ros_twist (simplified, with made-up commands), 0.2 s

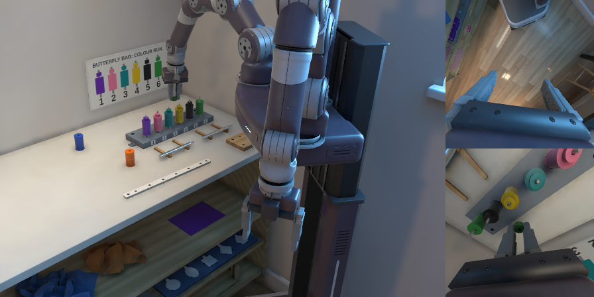R 263 -651 925, 3 -17 -99, 99 13 1, 19. L 182 402 1039, 0 -1 -100, -87 50 0, 94. Base. Camera 471 1184 1704, -19 -85 -48, -98 20 4

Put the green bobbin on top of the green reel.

right_twist: {linear: {x: -0.213, y: -0.027, z: 0.122}, angular: {x: -0.02, y: 0.00, z: 0.20}}
right_gripper: {position: 0.011}
left_twist: {linear: {x: 0.000, y: 0.000, z: 0.000}, angular: {x: 0.00, y: 0.00, z: 0.00}}
left_gripper: {position: 0.094}
cmd_vel: {linear: {x: 0.000, y: 0.000}, angular: {z: 0.00}}
